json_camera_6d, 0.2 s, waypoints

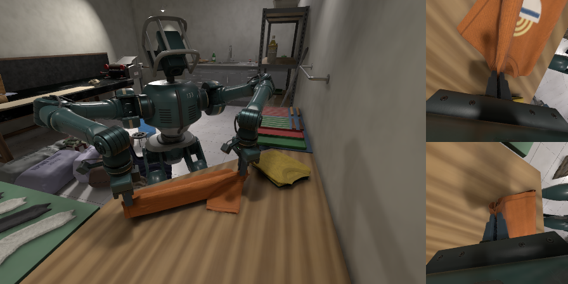R -248 171 587, -5 83 55, -37 -53 76, 3. L 103 105 716, -4 83 56, -37 -53 76, 4. Base. Camera 1300, -1 -90 -44
{"right": {"position": [-0.248, 0.171, 0.587], "rotation": [-0.926, 0.168, -0.338, -0.374, -0.531, 0.760], "gripper": 0.003}, "left": {"position": [0.103, 0.105, 0.716], "rotation": [-0.926, 0.181, -0.330, -0.375, -0.526, 0.763], "gripper": 0.004}, "base": [0.000, 0.000, 0.000]}

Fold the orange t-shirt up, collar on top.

{"right": {"position": [-0.269, 0.109, 0.601], "rotation": [-0.926, 0.173, -0.336, -0.371, -0.589, 0.718], "gripper": 0.002}, "left": {"position": [0.083, 0.043, 0.730], "rotation": [-0.927, 0.178, -0.331, -0.370, -0.583, 0.723], "gripper": 0.002}, "base": [0.000, 0.000, 0.000]}
